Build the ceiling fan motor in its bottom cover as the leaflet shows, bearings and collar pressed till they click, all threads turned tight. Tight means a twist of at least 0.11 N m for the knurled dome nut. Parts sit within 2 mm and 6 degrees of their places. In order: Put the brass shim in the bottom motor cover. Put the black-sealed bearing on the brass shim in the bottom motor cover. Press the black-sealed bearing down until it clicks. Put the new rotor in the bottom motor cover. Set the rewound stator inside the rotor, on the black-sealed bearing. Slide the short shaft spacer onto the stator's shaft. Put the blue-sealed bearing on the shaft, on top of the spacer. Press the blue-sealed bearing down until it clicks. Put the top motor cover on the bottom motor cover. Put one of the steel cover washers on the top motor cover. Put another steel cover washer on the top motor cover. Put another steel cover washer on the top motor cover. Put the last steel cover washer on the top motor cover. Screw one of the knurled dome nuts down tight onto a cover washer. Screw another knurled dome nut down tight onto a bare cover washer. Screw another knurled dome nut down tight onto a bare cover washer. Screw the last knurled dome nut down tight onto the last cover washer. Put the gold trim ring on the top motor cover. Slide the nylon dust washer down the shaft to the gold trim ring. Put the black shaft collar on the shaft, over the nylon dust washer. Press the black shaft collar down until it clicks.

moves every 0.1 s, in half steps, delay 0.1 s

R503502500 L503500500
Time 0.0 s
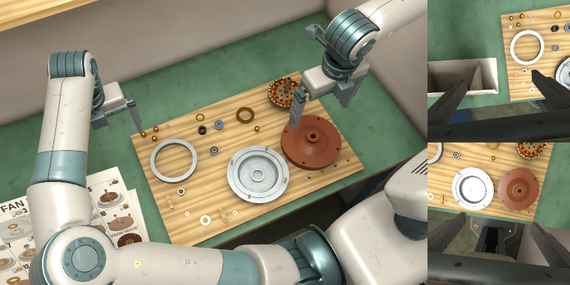C563 R556699371500600500591500541128e629638412 L432705357500600500591500542128e446641273

E508498
E526494
E542490
R503500497 L503500497 E543489
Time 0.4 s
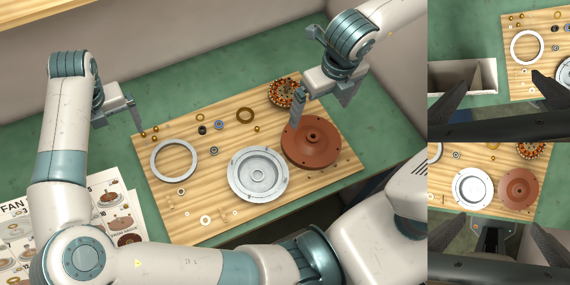C563 R556699371500600500591500541128e629638412 L432705358500600500591500542128e446641274

hold
hold
hold
hold
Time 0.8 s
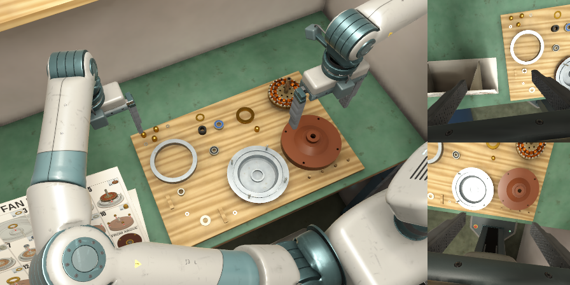C563 R556699370500600500591500541128e629638412 L432705357500600500591500542128e446641273

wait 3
E495502
E478506
E461510
E455511
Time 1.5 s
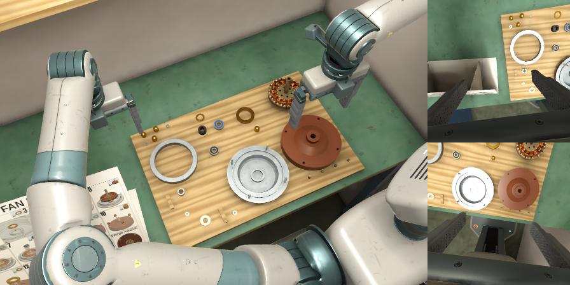C563 R556699370500600500591500541128e629638412 L432705357500600500591500542128e446641273

hold
hold
hold
hold
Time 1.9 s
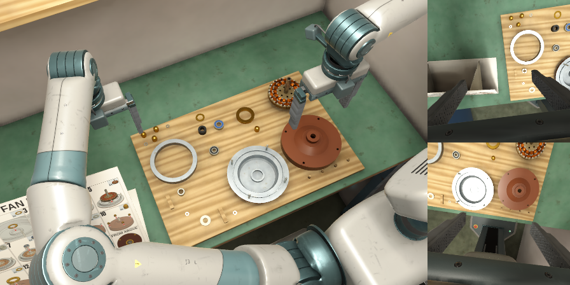C563 R556699370500600500591500541128e629638412 L432705357500600500591500542128e446641273

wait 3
R503502500
L503502500
Re499494504 Le497494500
Re498488506 Le494488501
R501502498e496482509 Le491480498
Re494478511 Le490476500
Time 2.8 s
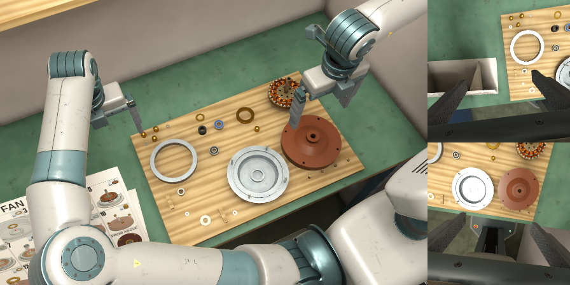C563 R556699371500600500591500542128e629637412 L432705357500600500591500542128e445641273

Re493474512 Le488472499
Re494472515 Le487470498
R504504498e492470517 Le486468499
R504504498e491468516 Le486466499
